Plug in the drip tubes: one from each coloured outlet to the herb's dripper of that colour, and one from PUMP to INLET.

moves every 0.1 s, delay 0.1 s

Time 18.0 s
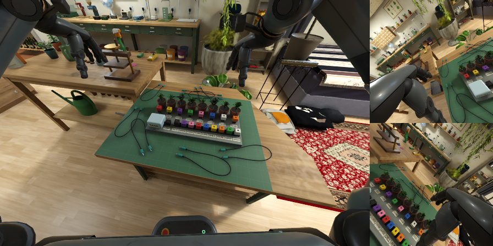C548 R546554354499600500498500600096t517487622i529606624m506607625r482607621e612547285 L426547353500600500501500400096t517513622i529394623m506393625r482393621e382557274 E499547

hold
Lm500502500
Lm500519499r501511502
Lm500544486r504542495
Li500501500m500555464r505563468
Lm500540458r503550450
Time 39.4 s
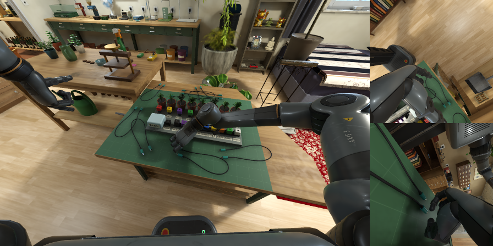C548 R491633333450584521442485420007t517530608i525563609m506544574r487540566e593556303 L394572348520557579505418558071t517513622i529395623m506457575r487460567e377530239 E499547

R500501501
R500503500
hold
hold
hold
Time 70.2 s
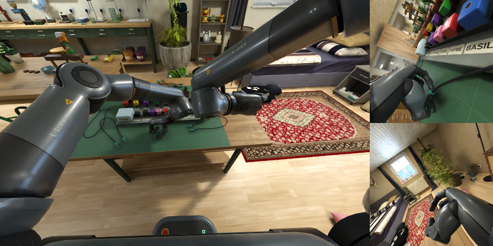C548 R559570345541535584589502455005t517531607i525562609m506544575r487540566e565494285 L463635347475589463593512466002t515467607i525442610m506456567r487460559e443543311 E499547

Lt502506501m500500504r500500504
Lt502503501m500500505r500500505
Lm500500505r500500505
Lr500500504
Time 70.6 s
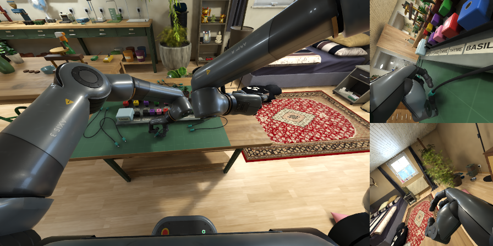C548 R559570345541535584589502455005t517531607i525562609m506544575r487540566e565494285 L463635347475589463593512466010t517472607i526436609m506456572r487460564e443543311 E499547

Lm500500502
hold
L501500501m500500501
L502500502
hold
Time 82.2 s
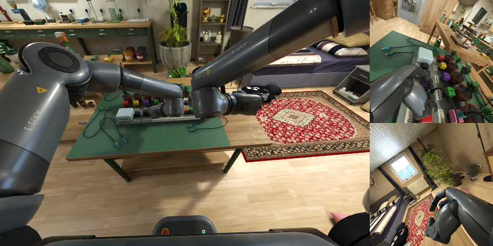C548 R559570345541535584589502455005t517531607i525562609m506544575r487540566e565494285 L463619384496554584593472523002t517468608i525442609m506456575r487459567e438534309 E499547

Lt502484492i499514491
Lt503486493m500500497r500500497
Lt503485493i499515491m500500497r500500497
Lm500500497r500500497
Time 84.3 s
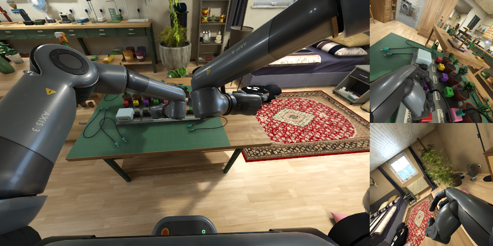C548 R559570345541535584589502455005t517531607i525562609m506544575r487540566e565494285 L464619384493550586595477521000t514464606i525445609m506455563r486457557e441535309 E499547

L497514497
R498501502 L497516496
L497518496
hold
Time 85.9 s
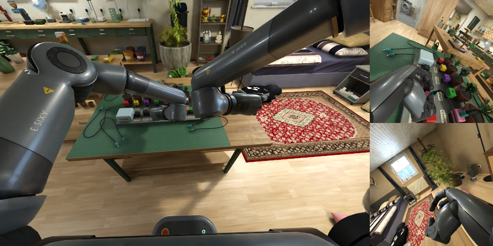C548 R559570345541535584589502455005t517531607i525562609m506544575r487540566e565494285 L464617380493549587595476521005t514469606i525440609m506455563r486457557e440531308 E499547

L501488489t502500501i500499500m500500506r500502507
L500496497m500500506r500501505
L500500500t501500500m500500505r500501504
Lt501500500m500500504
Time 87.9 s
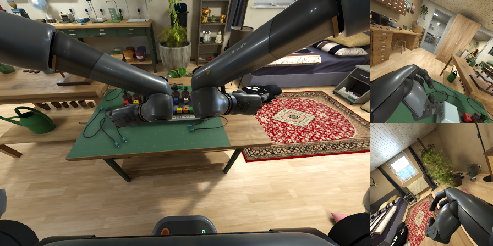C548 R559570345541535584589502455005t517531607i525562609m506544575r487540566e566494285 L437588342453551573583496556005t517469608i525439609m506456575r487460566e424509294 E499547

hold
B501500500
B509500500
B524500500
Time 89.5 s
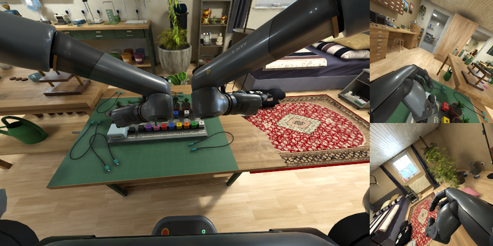C548 R559570345541535584589502455005t517531607i525562609m506544575r487540566e565494285 L437588342453550572583497556005t517469608i525439609m506456575r487460566e424510294 E499547

hold
hold
hold
L500500501 B500500500
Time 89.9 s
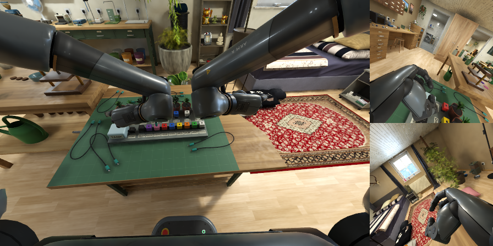C548 R559570345541535584589502455005t517531607i525562609m506544575r487540566e565494285 L437588342453550572583497556005t517469608i525439609m506456575r487460566e423510294 E499547

L502500504501498496500
L504501507503495492500
L506501510504493488500
L507500512505492486500
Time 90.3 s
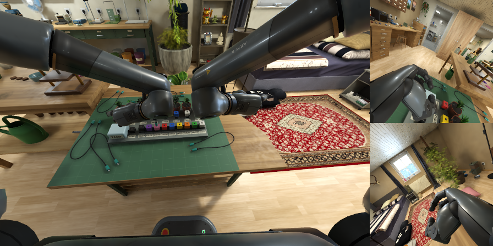C548 R559570345541535584589502455005t517531607i525562609m506544575r487540566e565494285 L438588344453552572579488560005t517469608i525439609m506456575r487460566e422511294 E499547

L506498513506491485500
L505496512505491484500
L504495512505491484500
L502494511505491485500
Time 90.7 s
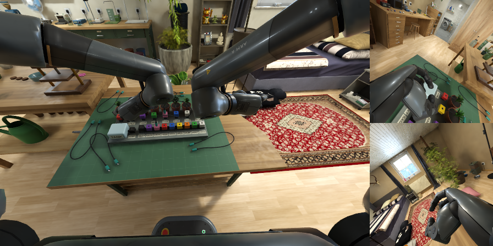C548 R559570345541535584589502455005t517531607i525562609m506544575r487540566e565494285 L441587349457557569565467568005t517469608i525439609m506456575r487460566e417512293 E499547

L501493511505491485500
L499492512505491485500
L497491512505491485500
L496491511505490485500
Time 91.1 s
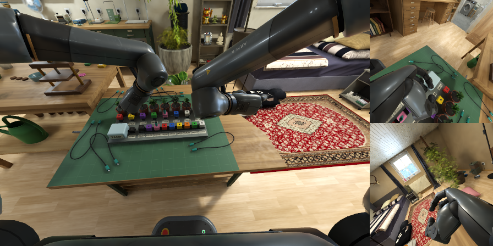C548 R559570345541535584589502455005t517531607i525562609m506544575r487540566e565494285 L441585354460562568545449573005t517469608i525439609m506456575r487460566e412514290 E499547

L494491511505490485500
L492491512504490486500
L490492512504489486500
L489493511504489486500
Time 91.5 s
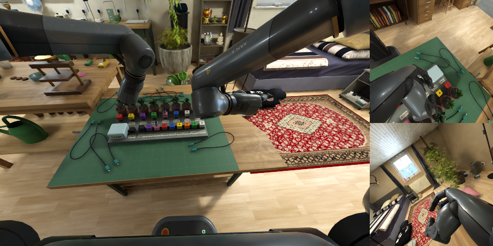C548 R559570345541535584589502455005t517531607i525562609m506544575r487540566e566494285 L439581359463566566520437575005t517469608i525439609m506456575r487460566e406516288 E499547

L487493511504489486500
L485494511504489486500
L483495511504489486500
L482497511503489486500
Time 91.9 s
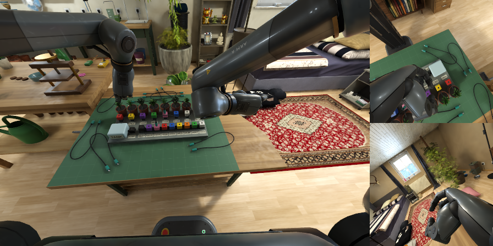C548 R559570345541535584589502455005t517531607i525562609m506544575r487540566e565494285 L433578364467569564493431572005t517469608i525439609m506456575r487460566e400519284 E499547

L481498511503488486500
L480500511503488486500e490506493
L478502510503488486500
L478503509502489486500
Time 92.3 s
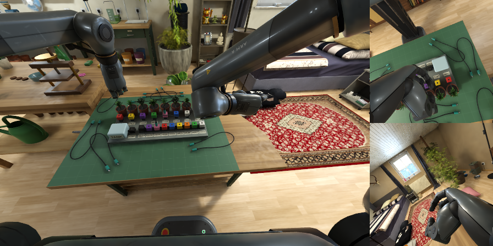C548 R559570345541535584589502455005t517531607i525562609m506544575r487540566e566494285 L425578369471574561465433565005t517469608i525439609m506456575r487460566e395522281 E499547

L477504508502489486500
L476506508502488486500
L475508507502488486500
L475509506502488486500
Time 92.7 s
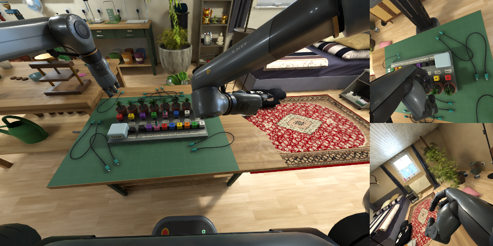C548 R559570345541535584589502455005t517531607i525562609m506544575r487540566e566494285 L415580373476578558441441555005t517469608i525439609m506456575r487460566e391527279 E499547

L475511505502488486500
L475513505502488487500
L475514504502488487500
L474515503502488487500
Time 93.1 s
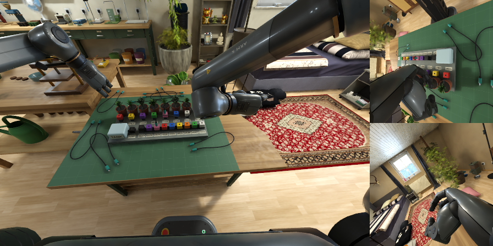C548 R559570345541535584589502455005t517531607i525562609m506544575r487540566e566494285 L405586375482581556421455541005t517469608i525439609m506456575r487460566e387533276 E499547

L473516502502488486500
L474518501502488486500
L474519500502488487500
L474521499502487487500
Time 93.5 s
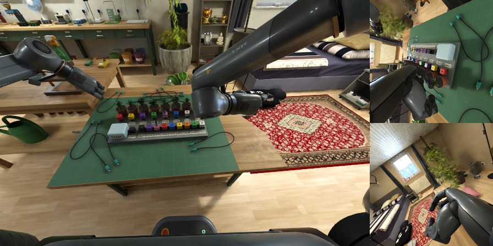C548 R559570345541535584589502455005t517531607i525562609m506544575r487540566e566494285 L393593376489583555407472523005t517469608i525439609m506456575r487460566e383539273 E499547

L474522498502487487500
L474523497502487487500
L474524496502487488500e495512495
L474525495502487488500
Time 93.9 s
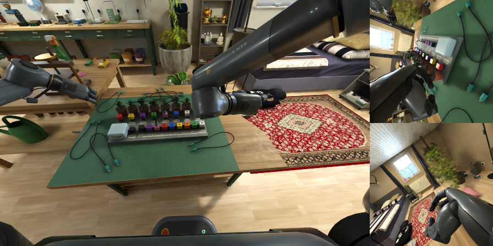C548 R559570345541535584589502455005t517531607i525562609m506544575r487540566e566494285 L382603376495583555400492504005t517469608i525439609m506456575r487460566e381546270 E499547

L475525494502487488500
L476526492501487488500
L480522493501489490500
L486517495501491492500
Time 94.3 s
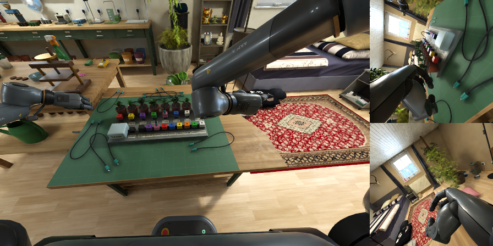C548 R559570345541535584589502455005t517531607i525562609m506544575r487540566e566494285 L372612373499583556401508486005t517469608i525439609m506456575r487460566e379551268 E499547

L493509497501495496500
L498503499
hold
hold
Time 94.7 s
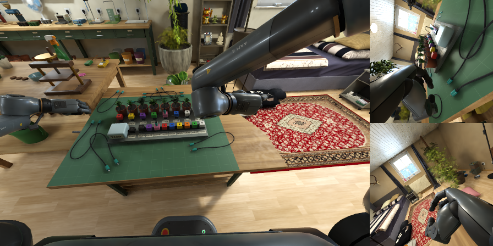C548 R559570345541535584589502455005t517531607i525562609m506544575r487540566e566494285 L368617372500582557404516478005t517469608i525439609m506456575r487460566e379554267 E499547

hold
hold
L501510496500497500500
L501521494500496500500
L500527495500497500500
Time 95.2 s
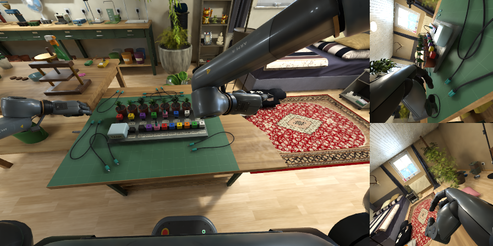C548 R559570345541535584589502455005t517531607i525562609m506544575r487540566e565494285 L369622371499583556404515475005t517469608i525439609m506456575r487460566e378555266 E499547

L499527498
L499522500
L500515500
L502510500
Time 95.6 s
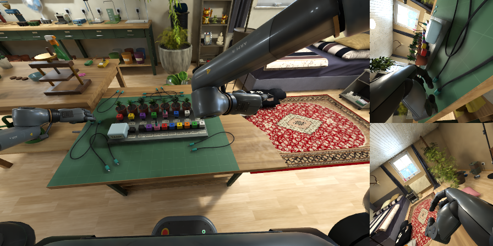C548 R559570345541535584589502455005t517531607i525562609m506544575r487540566e566494285 L368631370498583556405516474005t517469608i525439609m506456575r487460566e379560267 E499547

L504509500
L503508500
L502508500
hold
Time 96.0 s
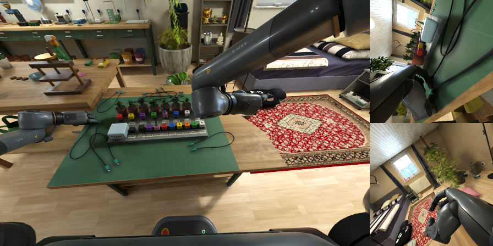C548 R559570345541535584589502455005t517531607i525562609m506544575r487540566e566494285 L369635370498582557405516474005t517469608i525439609m506456575r487460566e379562267 E499547

hold
Li500499500
hold
hold
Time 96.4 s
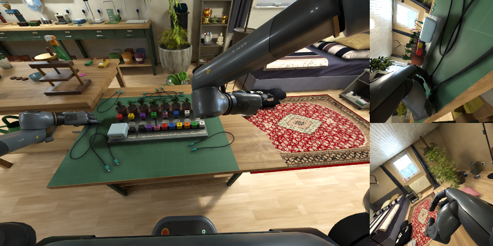C548 R559570345541535584589502455005t517531607i525562609m506544575r487540566e566494285 L370635370498582557405516474005t517469608i525439608m506456575r487460566e379562268 E499547

L500501500
Lt500497500i500502501
L500500501t500495500i500504501
hold
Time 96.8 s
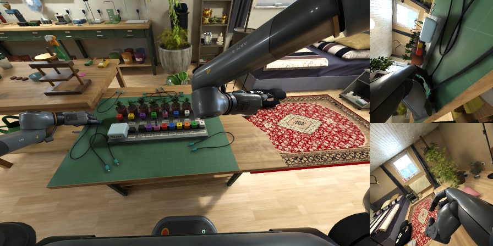C548 R559570345541535584589502455005t517531607i525562609m506544575r487540566e565494285 L370635371498582557405516474002t517467607i525440609m506456575r487460566e379562268 E499547

Lt500497500i500505500
L500500501t501499498i500503498
Lt501492496i499508495m500500497r500500498
Lt502486492i499513491r500500497
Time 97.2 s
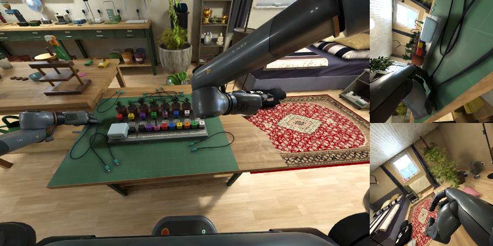C548 R559570345541535584589502455005t517531607i525562609m506544575r487540566e566494285 L370635371498583556405516474000t517465607i525443609m506456574r487460566e379562268 E499547

Lt502490495i499510494m500500497r500500497
L500500500t502495498i500506497m500500497r500500497
Lt502496499i500504498
Lt500499499i500502499m500500501r500500501
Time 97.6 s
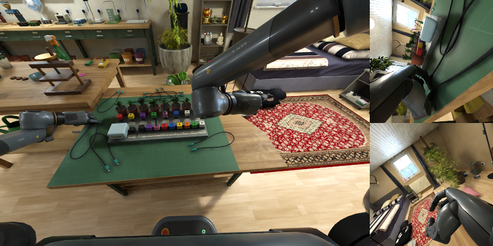C548 R559570345541535584589502455005t517531607i525562609m506544575r487540566e566494285 L370635371498583556405516474000t516465607i525442609m506456570r487460562e379562268 E499547

Lt499500500i500499500
Lt499501500
Lt500502500i500498500
Lt500502500i500498500
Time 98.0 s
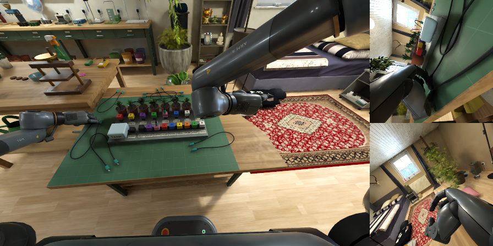C548 R559570345541535584589502455005t517531607i525562609m506544575r487540566e566494285 L370635371498583556405516474001t516466607i525441609m506456572r487460564e379562268 E499547

L500500500t500502500i500498500
Lt500501500i500498500
hold
hold
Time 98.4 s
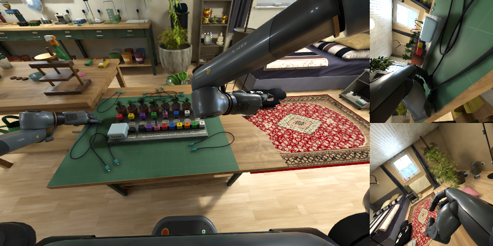C548 R559570345541535584589502455005t517531607i525562609m506544575r487540566e566494285 L370635371498583556405516474004t516468607i525439608m506456572r487460564e379562268 E499547

hold
L500500501
L500500503
hold
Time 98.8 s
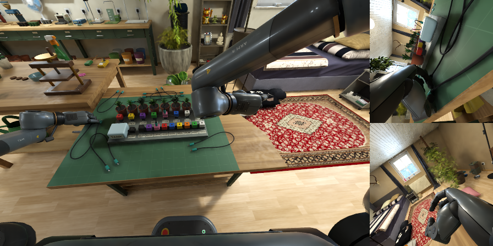C548 R559570345541535584589502455005t517531607i525562609m506544575r487540566e566494285 L370635371498583556405516474004t516468607i525439608m506456572r487460564e380563269 E499547

hold
hold
Lt502497501i500502501m500500503r500500503
Lt502495501i500504501
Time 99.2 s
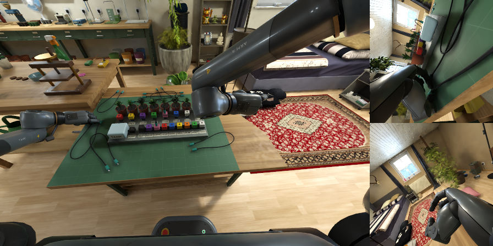C548 R559570345541535584589502455005t517531607i525562609m506544575r487540566e566494285 L370635372498582556405516474003t516467607i525439609m506456573r487460565e380563269 E499547

Li499505500
Lt500501500i500503500
Lt501496497i500505496m500500499r500500499
Lt502489494i499511493m500500497r500500497
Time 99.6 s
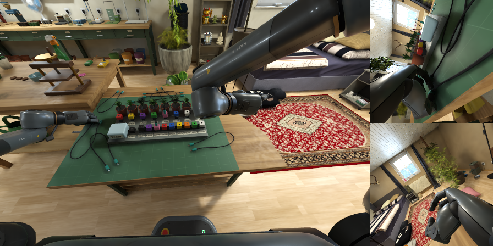C548 R559570345541535584589502455005t517531607i525562609m506544575r487540566e565494285 L369635372498583556405516474000t517466607i525442609m506456575r487460567e380563269 E499547

Lt502486493i499512492
Lt502491496i500508495m500500497r500500497
Lt502493497i500507496m500500497r500500497
Lt502494498i499506497m500500497r500500497
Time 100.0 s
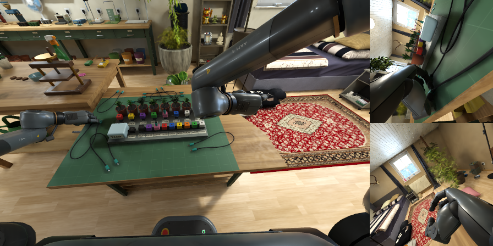C548 R559570345541535584589502455005t517531607i525562609m506544575r487540566e566494285 L369635371498583556405516474000t516465607i525442609m506456571r487460563e380563269 E499547

Lm500500497r500500497
L500498500t502494497m500500497r500500497
L500487500
L501475500501501500500t502493497i499508496m500500497r500499498
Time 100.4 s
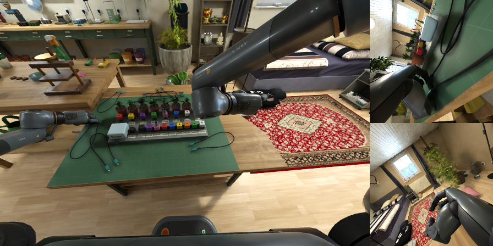C548 R559570345541535584589502455005t517531607i525562609m506544575r487540566e566494285 L370633371498583556405516474000t517464607i525442609m506456567r487460559e379561268 E499547

L506476499503506504500
L512483498505512507500
L515489498506515508500m500499498r500499499
L515491498506515509500t502492497i499508495
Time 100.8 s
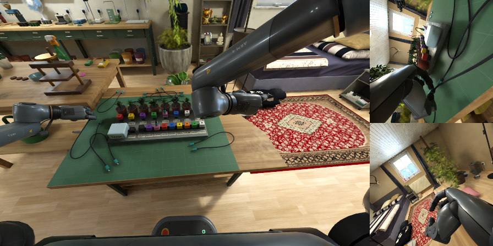C548 R559570345541535584589502455005t517531607i525562609m506544575r487540566e566494285 L374625371500578562401509489000t517465607i525442609m506455564r487459558e378556266 E499547

L515491498506515510500t502493497r500499499
L514490498507515510500r500499499
L514491498507514509500
L513491498507514509500t502491496i499509494
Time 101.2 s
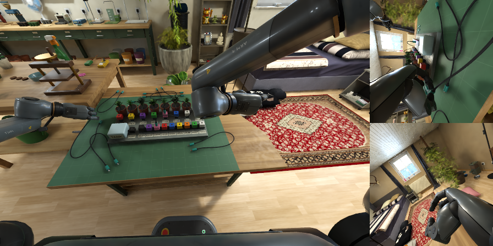C548 R559570345541535584589502455005t517531607i525562609m506544575r487540566e566494285 L380620370503572570401494511000t517465607i525442609m506455563r486457556e377553264 E499547

L512491498507514509500t502492497i499508495
L512492498507514510500
L512492498507514510500t502493497
L512492498507514510500t502492497e500490497
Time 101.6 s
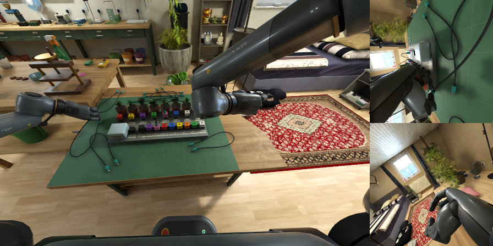C548 R559570345541535584589502455005t517531607i525562609m506544575r487540566e566494285 L386617370509564576408477530000t516464607i525442609m506455563r486457556e377550262 E499547

L512492498507514510500t502491496i499510494
L511492498507514510500t502493497i499508495
L511493498507513510500t502491496i499509494
L510493498508513510500t503490495i499511493
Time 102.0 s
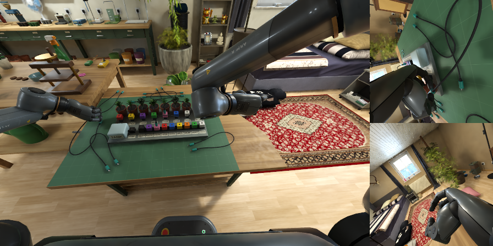C548 R559570345541535584589502455005t517531607i525562609m506544575r487540566e565494285 L390614369515558580419461543000t516464607i525442609m506455563r486457556e377548262 E499547

L510492498508513510500i499510494
L510492499508513510500i499511493
L510493499507513510500t502491496i499509494
L509494499507513510500t502492497i499508495
